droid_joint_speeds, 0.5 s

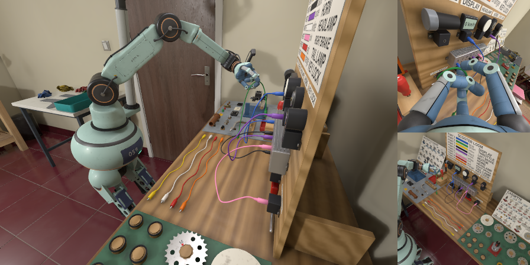R joints -43 41 76 -84 88 -136, 588 221 1125, 64 -74 -20, -77 -62 -17, 13, tips 0 28 103, 7 -3 140, -7 -3 140. Torso joints 268. Base. Camera 658 -554 1305, -35 80 -48, 92 38 -4

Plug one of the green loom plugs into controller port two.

[0.00, 0.00, 0.00, 0.00, 0.00, 0.00, 0.91, 0.000, 0.000, -0.002, 0.000, 0.000, 0.000, 0.000, 0.000, 0.000, 0.000, 0.000, 0.000, 0.000]
